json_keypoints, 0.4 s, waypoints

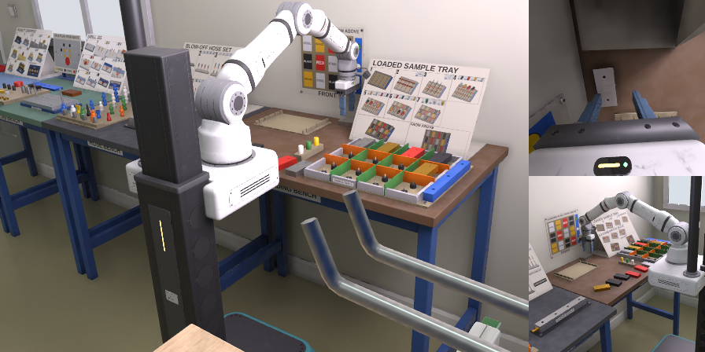R 762 10 67, 0 -1 -100, -100 -2 0, 56. Base. Camera -988 -978 673, 71 58 -40, 61 -79 -6
{"arm": {"points": [762.1, 10.2, 187.2, 799.4, 10.5, 67.0, 723.6, 8.7, 67.4]}, "base": [0.0, 0.0, 0.000]}

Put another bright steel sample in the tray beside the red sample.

{"arm": {"points": [761.6, 10.5, 183.1, 799.4, 10.9, 63.0, 723.6, 9.0, 63.1]}, "base": [-0.1, 0.0, 0.000]}
